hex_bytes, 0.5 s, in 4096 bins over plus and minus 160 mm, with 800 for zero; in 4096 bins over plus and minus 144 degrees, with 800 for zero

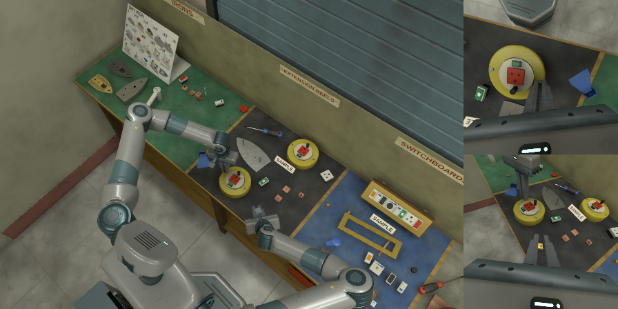R 17 1524 567, -12 71 70, 99 1 17, 12. L -124 1602 795, 0 100 0, -94 0 35, 8. Camera 1657, -5 88 48, 100 6 0

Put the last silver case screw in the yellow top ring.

8007FF800800800800E758037E98007FF8008FED29
